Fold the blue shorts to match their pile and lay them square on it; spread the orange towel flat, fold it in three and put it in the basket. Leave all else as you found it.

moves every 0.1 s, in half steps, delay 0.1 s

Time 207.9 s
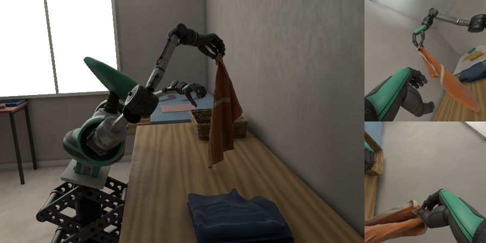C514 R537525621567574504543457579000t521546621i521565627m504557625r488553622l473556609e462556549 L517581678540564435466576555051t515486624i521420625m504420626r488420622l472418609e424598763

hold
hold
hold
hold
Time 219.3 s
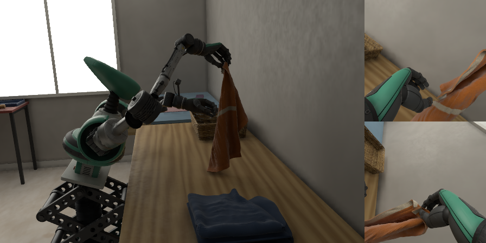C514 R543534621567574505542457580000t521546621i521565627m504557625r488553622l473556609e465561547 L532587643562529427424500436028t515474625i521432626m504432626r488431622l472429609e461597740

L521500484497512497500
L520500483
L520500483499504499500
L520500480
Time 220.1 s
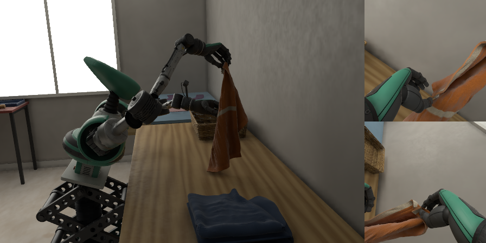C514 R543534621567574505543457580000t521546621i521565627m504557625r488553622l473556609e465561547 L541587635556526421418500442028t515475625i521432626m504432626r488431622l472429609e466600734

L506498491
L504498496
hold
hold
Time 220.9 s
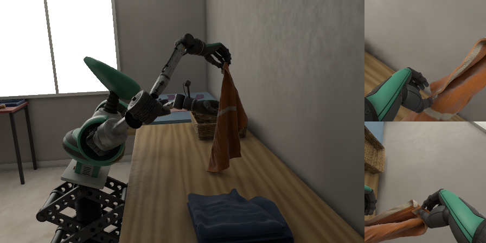C514 R543534621567574505542457580000t521546621i521565627m504557625r488553622l473556609e465561547 L543587634556526421418500442028t515475625i521432626m504432626r488431622l472429609e467600732

L507498493
L508498491
L510500490
L510500490
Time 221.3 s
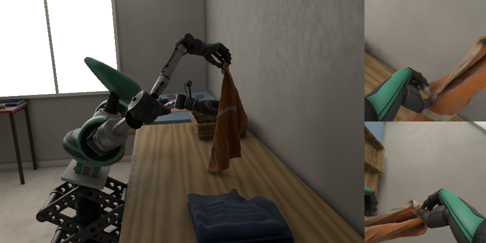C514 R543534621567574505542457580000t521546621i521565627m504557625r488553622l473556609e465561547 L544587632556526421418500442028t515475625i521432626m504432626r488431622l472429609e468599731

L510500490
L513498490
L511498489
L511498489
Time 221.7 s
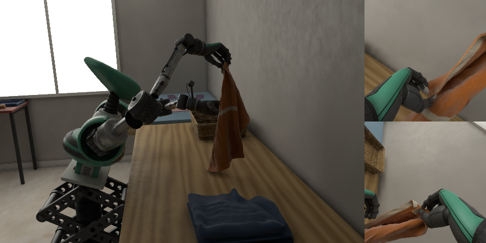C514 R543534621567574505542457580000t521546621i521565627m504557625r488553622l473556609e465561547 L547587630556526421418500442028t515475625i521432626m504432626r488431622l472429609e470599728

L510498490
L510500493
L507500493
L504498493
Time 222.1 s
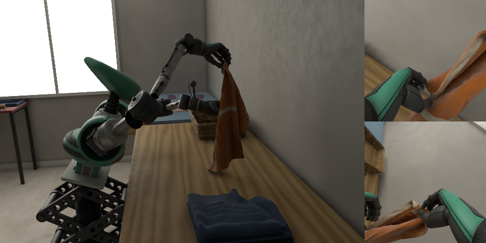C514 R543534621567574505542457580000t521546621i521565627m504557625r488553622l473556609e465561547 L549587628556526421418500442028t515475625i521432626m504432626r488431622l472429609e471599726

L503498497
L500498500500498500500
hold
hold
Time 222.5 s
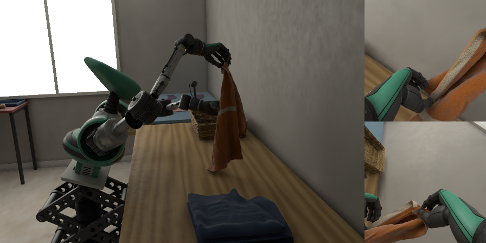C514 R543534621567574505542457580000t521546621i521565627m504557625r488553622l473556609e465561547 L550587628556526422419500442028t515475625i521432626m504432626r488431622l472429609e471599725

hold
hold
hold
hold
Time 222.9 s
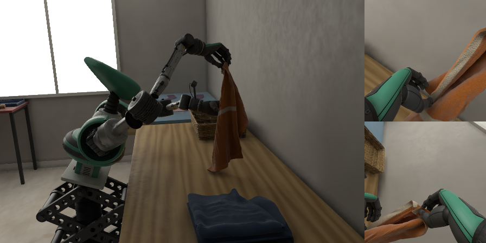C514 R543534621567574505542457580000t521546621i521565627m504557625r488553622l473556609e465561547 L550587628557526422419500441028t515475625i521432626m504432626r488431622l472429609e471599725

Lt500496500i500503500m500504500r500503500l500503500
Lt500494500i500506500m500506500r500505500l500505500
Lt500494500m500506500r500505500l500505500
Lt501495499i500503499m500502499r500507500l500507500
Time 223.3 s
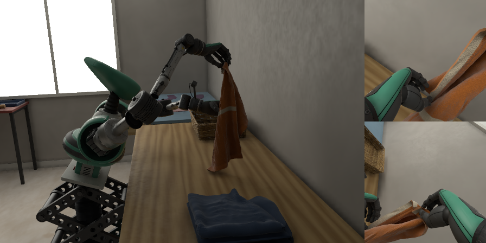C514 R543534621567574505542457580000t521546621i521565627m504557625r488553622l473556609e465561547 L550587628557526422419500442018t515470625i521437626m504437626r488436622l472433609e471599725

Lt501487496i500507498m500504498r500507500l500508500
Lt500496500i500505500m500505500r500504500l500504500
Li500502501r500506500l500506500
Lt499502502i500502501m500504501r500506500l500506500
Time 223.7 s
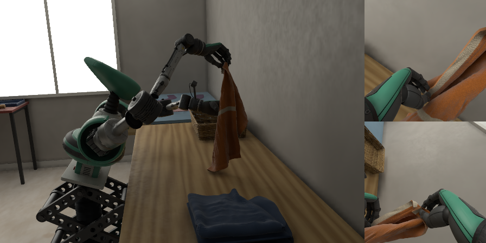C514 R543534621567574505542457580000t521546621i521565627m504557625r488553622l473556609e465561547 L550587628557526422419500442007t515463624i521442625m504442625r488443622l472441610e471599725

Lt500497500i500505500m500505500r500506500l500506500
Lt500495500i500506500m500506500r500506500l500506500
Lt500495500i500506500m500506500r500506500l500506500
Lt500496500i500506499m500506500
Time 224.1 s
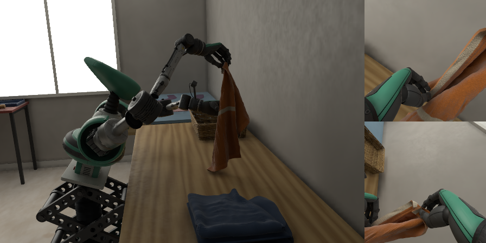C514 R543534621567574505542457580000t521546621i521565627m504557625r488553622l473556609e465561547 L550587628557526422419500442000t515461625i521446626m504449626r487451622l472449610e471599725

Lt500494500i500507498m500505500
Lt500493499
Lt500493499m500502499
Lt502486494i499507497m500505497
